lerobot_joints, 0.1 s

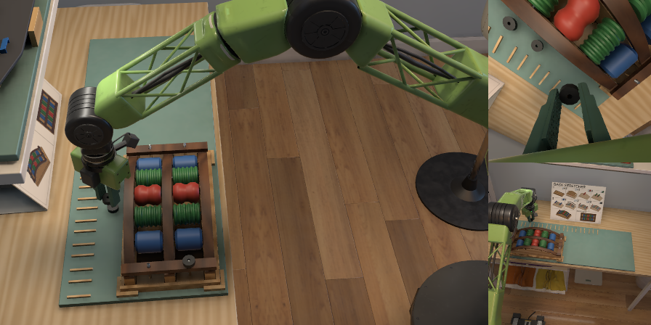R joints -12 54 70 0 56 -55, 1033 211 934, 0 0 -100, -93 38 0, 26. Torso joints 648. Base. Camera 646 1050 2001, 8 -68 -73, -99 -13 1
{"j1.pos": -12.3, "j2.pos": 54.3, "j3.pos": 69.5, "j4.pos": -0.3, "j5.pos": 56.2, "j6.pos": -55.3, "grip.pos": 25, "t1.pos": 648.1, "forward.pos": 0.0, "left.pos": 0.0, "turn_left.pos": 0.0}

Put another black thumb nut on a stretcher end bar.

{"j1.pos": -13.3, "j2.pos": 52.7, "j3.pos": 71.3, "j4.pos": -0.3, "j5.pos": 56.0, "j6.pos": -72.8, "grip.pos": 15, "t1.pos": 648.0, "forward.pos": 0.0, "left.pos": 0.0, "turn_left.pos": 0.0}
